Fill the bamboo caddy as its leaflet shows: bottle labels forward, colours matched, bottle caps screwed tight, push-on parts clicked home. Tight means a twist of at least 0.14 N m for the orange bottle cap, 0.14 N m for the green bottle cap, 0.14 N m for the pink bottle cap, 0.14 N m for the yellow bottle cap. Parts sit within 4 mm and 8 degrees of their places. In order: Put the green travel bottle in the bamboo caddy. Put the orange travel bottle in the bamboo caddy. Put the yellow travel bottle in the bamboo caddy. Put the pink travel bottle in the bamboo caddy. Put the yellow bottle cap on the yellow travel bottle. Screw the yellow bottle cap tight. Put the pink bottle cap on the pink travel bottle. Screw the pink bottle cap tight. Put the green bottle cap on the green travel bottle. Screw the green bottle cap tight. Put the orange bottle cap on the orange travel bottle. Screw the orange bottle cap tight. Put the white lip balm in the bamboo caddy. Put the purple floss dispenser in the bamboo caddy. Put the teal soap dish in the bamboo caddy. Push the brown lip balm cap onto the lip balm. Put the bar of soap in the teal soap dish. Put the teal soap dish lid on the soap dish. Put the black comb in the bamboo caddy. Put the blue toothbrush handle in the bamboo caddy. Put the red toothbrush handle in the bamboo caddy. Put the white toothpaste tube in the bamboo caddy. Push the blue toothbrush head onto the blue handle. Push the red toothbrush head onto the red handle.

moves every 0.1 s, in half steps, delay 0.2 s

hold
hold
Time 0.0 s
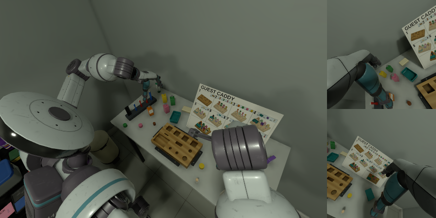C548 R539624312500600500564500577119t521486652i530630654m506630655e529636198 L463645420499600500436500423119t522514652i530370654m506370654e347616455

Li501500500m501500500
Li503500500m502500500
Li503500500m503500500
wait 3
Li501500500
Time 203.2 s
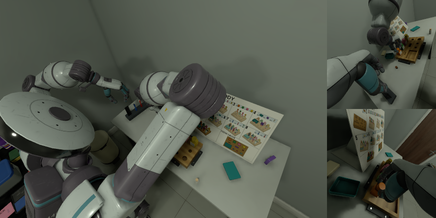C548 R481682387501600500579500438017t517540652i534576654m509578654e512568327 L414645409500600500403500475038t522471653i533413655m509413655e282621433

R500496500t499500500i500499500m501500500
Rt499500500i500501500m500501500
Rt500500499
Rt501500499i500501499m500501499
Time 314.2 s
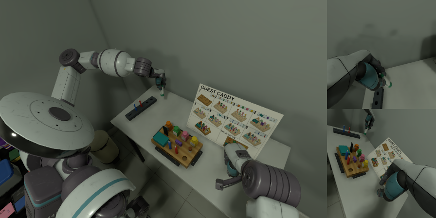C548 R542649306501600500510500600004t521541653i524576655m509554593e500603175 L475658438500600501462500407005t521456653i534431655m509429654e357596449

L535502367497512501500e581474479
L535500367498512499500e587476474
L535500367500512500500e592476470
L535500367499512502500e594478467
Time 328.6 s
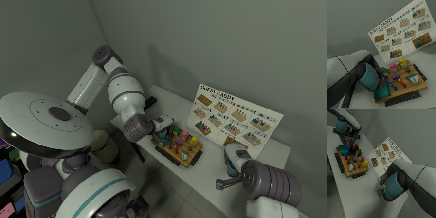C548 R542650306501600501510499600004t521541653i524576655m509554593e500603175 L482662354502600505446506416001t521459653i524430655m509444579e414591428

L500506500
hold
hold
hold
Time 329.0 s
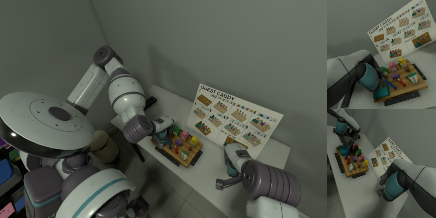C548 R542650306501600501510499600004t521541653i524576655m509554593e500603175 L482663354502600505446506416001t521459653i524430655m509444579e414592428

L498502499501498498500t504480493i504522491
L498506499501496496500t504474491i505527488
L498510499
L498516499t504474491i505528488
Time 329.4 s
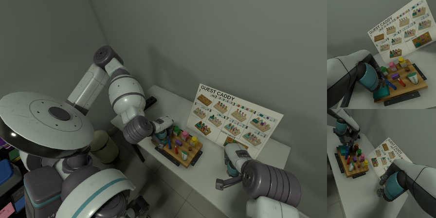C548 R542650306501600501510499600004t521541653i524576655m509554593e500603175 L482663353503600506447506416000t521458653i524431655m509444579e414592428

L499520502
L502522501
L500522500
L500522500
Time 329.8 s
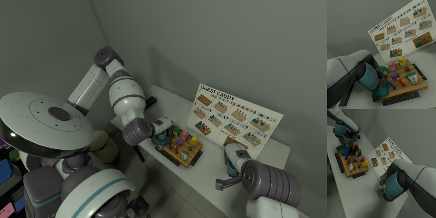C548 R542649306501600501510499600004t521541653i524576655m509554593e500603175 L482666353504600506447507415000t521458653i525431655m509444579e415593428

Lt506473490
L501512503t504473490
L501504503e499492494
L501496503e496488495
L500494500e496490499
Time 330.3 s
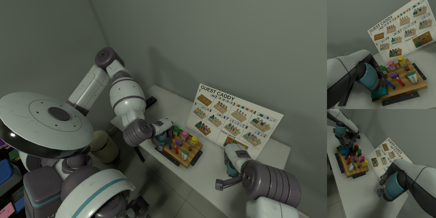C548 R541649306501600501510499600004t521541653i524576655m509554593e500603175 L482666353504600506447507415000t521458653i525431655m509444579e416594428

Le499500502
L500500500
L499506502
hold
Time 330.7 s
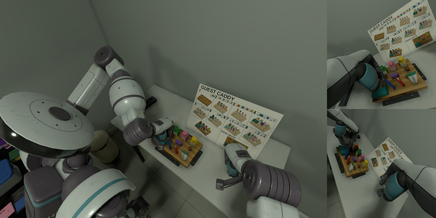C548 R542649306501600501510499600004t521541653i524576655m509554593e500603175 L482666353504600506447507415000t520458653i525431655m509444579e415592428

L500502500
hold
hold
L500500500t503480493i503521491
L500498500t501493498i501507497
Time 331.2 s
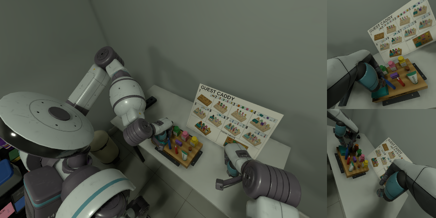C548 R542649306501600501510499600004t521541653i524576655m509554593e500603175 L481666353504600506447507415000t520458653i525431655m509444579e415593428

Lt500501500i501500500
Li501500500
Li500499500
Lt501500500
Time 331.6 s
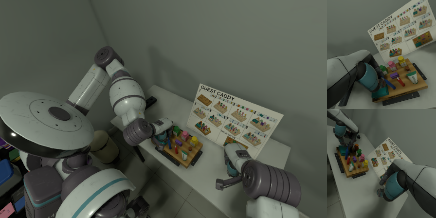C548 R542650306501600501510499600004t521541653i524576655m509554593e500603175 L481666353504600506447507415002t520459653i525430655m509444579e415593428

Lt500503500i499498500
L500496500t501507500i499492499m500501503
L499486502t501510500i499488499m500501504
L497476505500502500500t501510500i498487499m500501509
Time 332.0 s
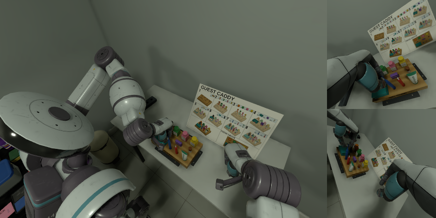C548 R542650306501600501510499600004t521541653i524576655m509554593e500603175 L481666353504600506447507415006t520462653i524428655m509444579e415592428

L488468521502510501500t500506500m500500505
L478468541502522501500t500501500i499497500
L466484566499534502500m500500503e384514570
L455504583497542501500t500498500m500500503e353538585
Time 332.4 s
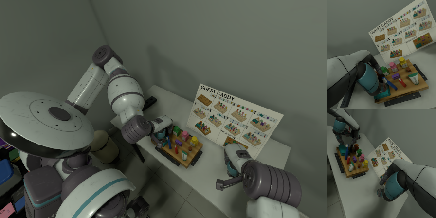C548 R542650306500600501510499600004t521541653i524576655m509554593e500603175 L480661356504600506443507418022t521472653i522414654m509445587e407591432

L448516593499546502500e333556586
L448520593499546502500m500500503e323566575
L450520589499546502500e319572560
L450520589497546501500e314574542
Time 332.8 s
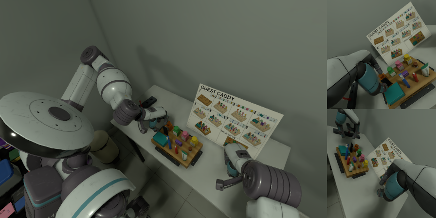C548 R542649306501600501510499600004t521541653i524576655m509554593e500603175 L471661372503600505422506438020t521470653i522414654m509445589e376600448

L448520593497546501500m500500502
L447522594497548501500
L446522599497550501500e327552489
L447522602497550501500e345540476
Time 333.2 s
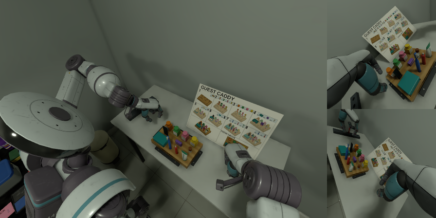C548 R542650306500600501510499600004t521541653i524576655m509554593e500603175 L461666390503600502406504467020t521470653i522414654m509446592e339615454

L448520600498550499500e366540471
L446522599497550501500
L446522599497550501500
L449522598497550501500
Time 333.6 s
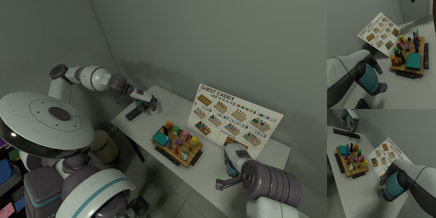C548 R542650306501600501510499600004t521541653i524576655m509554593e500604175 L450670410503600501400503502020t521470653i522414654m509446593e312623449

L449524598497550501500e459530485
L445524601497550501500e473526490
L443524604497552501500e484520494
L452522586499544502500
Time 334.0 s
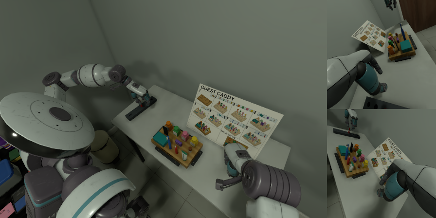C548 R542649306501600501510499600004t521541653i524576655m509554593e500603175 L439674430504600498407504537020t521470653i522414654m509446593e301630445

L470512559499532502500
L486508529501518503500
hold
hold
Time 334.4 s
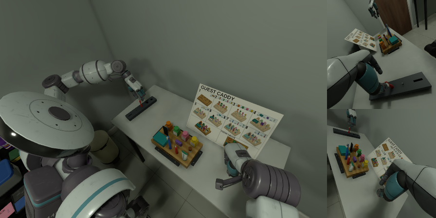C548 R542650306501600501510499600004t521541653i524576655m509554593e500603175 L430678446504600496421506561020t521470653i522414654m509446593e301633445

hold
L498512496i500499500
L494526494501502503500t500496500i500503500
L494536494
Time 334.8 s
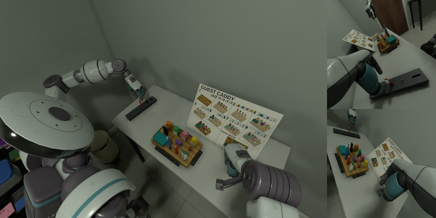C548 R542650306501600501510499600004t521541653i524576655m509554593e500603175 L430678446503600496422505562020t521470653i522414654m509446593e301633446

L497536498500502500500t500496500
L498526499t500497500i500503500
Lt500497500i500503500
Lt500497500i500504500
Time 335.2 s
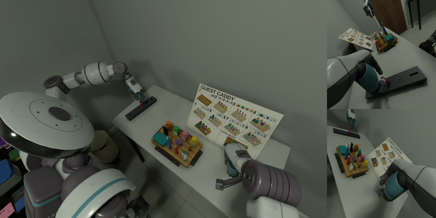C548 R542650306501600501510499600004t521541653i524576655m509554593e500603175 L429685445502600496422504563014t521466653i523417654m509446593e301636445

Lt500497500i501504500
Lt500497500
Lt500497500i501504500
Lt500497500
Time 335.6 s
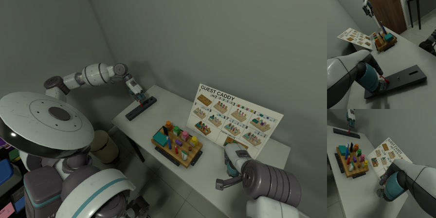C548 R542650306501600501510499600004t521541653i524576655m509554593e500603175 L429686445502600496422504563008t522462653i524421655m509446593e301636445

Lt500497500i500503500
Lt500497500i500503500
L500498500t500497500i500503500
L501488498t499496500i500504500
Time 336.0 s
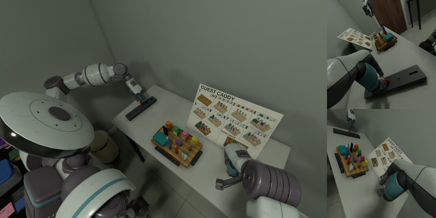C548 R542650306501600501510499600004t521541653i524576655m509554593e500603175 L429686445502600496422504563004t522459653i524425655m509446593e301636445

L506470492500498500500t500499499i500502499
L517444475500488500500t500494498i501506498m500500497e506476502
L527420456502478501500t501488496i502511496m500501496e504462501
L538406436502470501500t502487496i502512496m500501496
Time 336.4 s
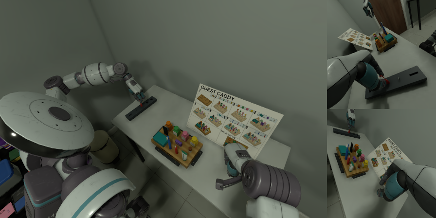C548 R542650306501600500510499600004t521541653i524576655m509554593e500603175 L430682444502600496422504562001t521458653i524427655m509445593e301634445

L544402426500466500500m500500496
L546404423500464500500m500500496
L548402424500464500500m500500496e533444508
L548402421500464500500m500500496e541434508
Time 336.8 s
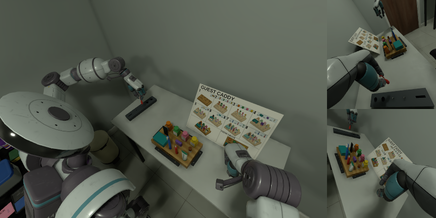C548 R542650306500600500510499600004t521541653i524576655m509554593e500603175 L437663431502600498410503543000t522456652i524428654m509446587e305625446

L549404419500462500500e550430507
L551416416500460500500m500500496e560428507
L555434409501458498500e570420503
L561460401501452498500e590426505
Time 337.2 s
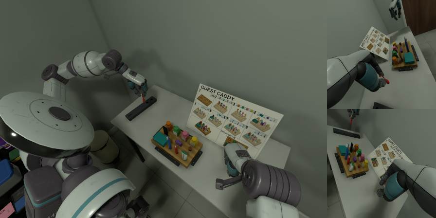C548 R542650306501600500510500600004t521541653i524576655m509554593e500603175 L447643415501600499402501518000t522456652i524428654m509446583e315611448

L565484392501448498500m500499498e621442509
L569498385500446500500e655454509
L572500384501446498500e674438491
L570502388501446498500e672416468
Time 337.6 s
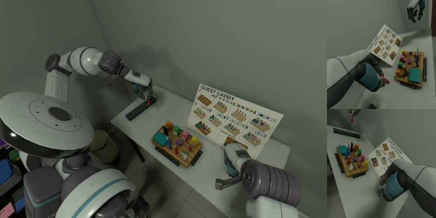C548 R541649306501600500510500600004t521541653i524576655m509554593e500603175 L458636398501600500401501488000t522456652i524428654m509446580e331600449

L566502390501448498500e666402445
L564504393501450498500e666406428
L562510395503450499500e667414411
L559532404503454499500e670464421
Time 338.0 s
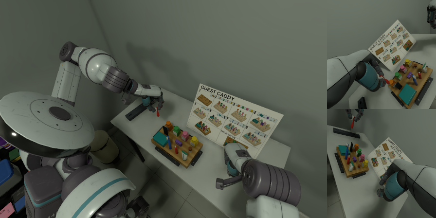C548 R542650306501600500510500600004t521541653i524576655m509554593e500603175 L474636372502600501414502449000t522456652i524428654m509445579e374580440

L551562416501460498500e661508434
L543588432501466498500
L535600444501472498500
L525588454501480498500
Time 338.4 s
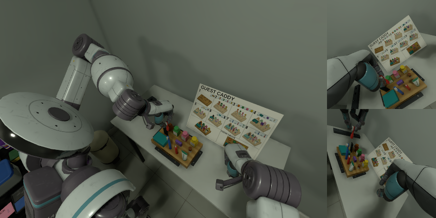C548 R542650305501600500510500600004t521541653i524576655m509554593e500603175 L484642355502600503432503427000t522456652i524428654m509445579e399576428

L517564468500486500500
L508532484500492500500
hold
L500502500
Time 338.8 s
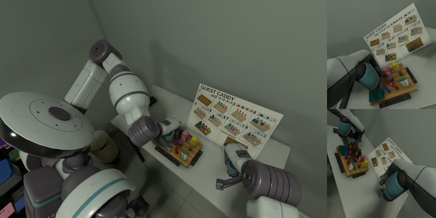C548 R542650306501600500510500600004t521541653i524576655m509554593e500603175 L490660346501600504445504416000t522456652i524428654m509445579e420582418

hold
hold
L500502500e498494496
L500504500
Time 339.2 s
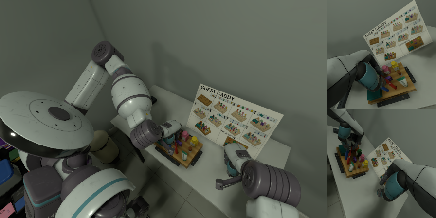C548 R542649306501600500510499600004t521541653i524576655m509554593e500603175 L490661345502600504446504416000t522456652i524428654m509445579e421582418

L500506500
L500506500
L499508502
L500508500
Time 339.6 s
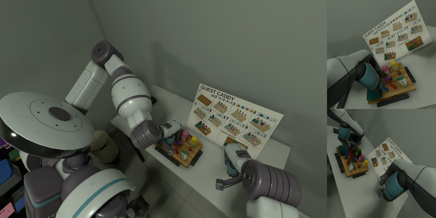C548 R542649306501600501510499600004t521541653i524576655m509554593e500603175 L490662345502600504446504416000t522456652i524428654m509445579e420581417

L500506500
hold
hold
L501502498504500498500t502486496i502515495
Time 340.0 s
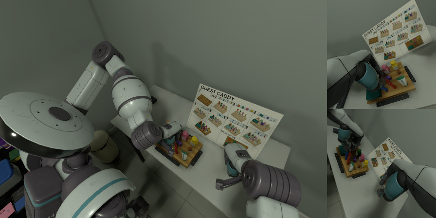C548 R542650306501600501510499600004t521541653i524576655m509554593e500603175 L490663345502600504446504416000t522456652i524428654m509445579e421582418

L499504497505502496500t503477492i504523491
L499510494505502496500t504475491i505524490
L499514497i505525490m500499500
L500520500
L501522503t505476491i496525489
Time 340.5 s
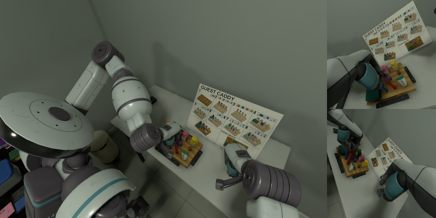C548 R542649306501600501510499600004t521541653i524576655m509554593e500603175 L490664345504600507445508417000t522455652i529428654m509445579e422582416

L499520502t507479492i491519492
L500514500
Lt505512505i494489504m500502514
L500500500t506508505i496493503
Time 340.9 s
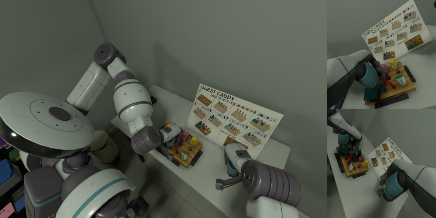C548 R542650306501600500510499600004t521541653i524576655m509554593e500603175 L490668345504600507445508417000t515443648i529439651m509444579e424584416

L500488500t507505504i497496503
L500486500t504499502i499502501
Lt502495499i501505498
Lt502483494i503517493m500500497
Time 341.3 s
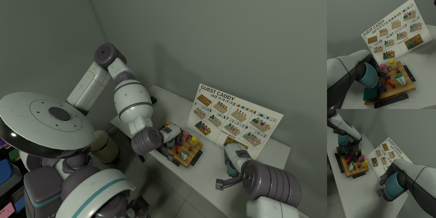C548 R542650306501600501510499600004t521541653i524576655m509554593e500603175 L490667345504600507445508417000t521451653i525432656m509446592e423583416

Lt503480492i504520492m500501496
L501498498500502500500t502484494i503516494
L503492495500504500500t501500498i500501498m500500501
L506488492502510501500t499516500i496486500m500499503
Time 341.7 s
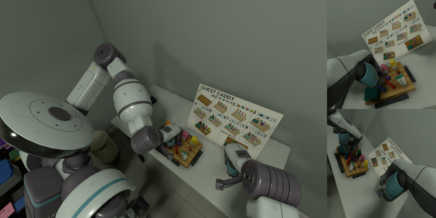C548 R542650306501600501510499600004t521541653i524576655m509554593e500603175 L490667345504600507445508417000t521448653i528435655m509446589e423583416

L506484487505514503500t500520501i497483501m500499504
L507486486511520505500t500517501i497483501
L507490486519526508500i498492500
L506496484526532512500t500502500i499497500
